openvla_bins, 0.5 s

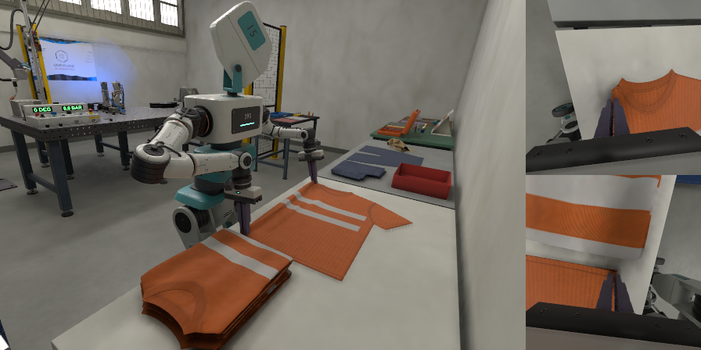R -64 197 978, 4 96 28, -84 -12 53, 6. L 279 34 1484, 17 97 20, 82 -3 -57, 4. Base. Camera 1349, 5 -94 -34

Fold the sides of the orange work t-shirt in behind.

126 130 130 128 128 128 40 125 130 130 128 128 128 40 128 128 128
